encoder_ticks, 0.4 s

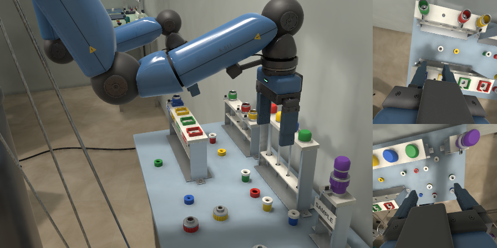R joints 8 16 97 0 -113 -8, 518 -276 248, 0 0 -100, 0 -100 0, 94. L joints -9 -5 111 -3 -89 8, 460 169 191, 29 1 -96, 0 -100 -1, 42. Torso joints 834. Base. Camera 192 -887 584, 20 88 -43, 97 -24 -4
2137,2231,3152,2048,761,1959,94,1947,1987,3313,2013,1036,2144,42,834,0,0,2048

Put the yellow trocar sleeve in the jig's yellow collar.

2137,2231,3152,2048,761,1959,94,1867,2153,3111,1991,1067,2223,42,834,0,0,2048
